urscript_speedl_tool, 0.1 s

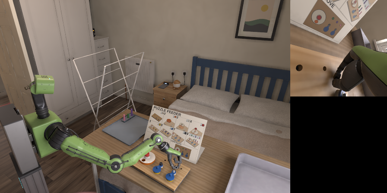R 176 953 941, 10 89 -44, 97 0 23, 6, tips 15 32 124, 15 63 125, 7 44 70, -10 41 62. Base. Camera 995, -1 44 90, 100 2 0

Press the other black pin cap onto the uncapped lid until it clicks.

speedl(in_tool([0.000, 0.000, 0.000, 0.14, 0.29, 0.40]), a=5)
rq_move(255)
set_thumb([0.000, 0.000, 0.000])
set_index([0.000, 0.000, 0.000])
set_middle([0.000, 0.000, 0.000])
set_ring([0.000, 0.000, 0.000])
set_base([0.000, 0.000, 0.00])
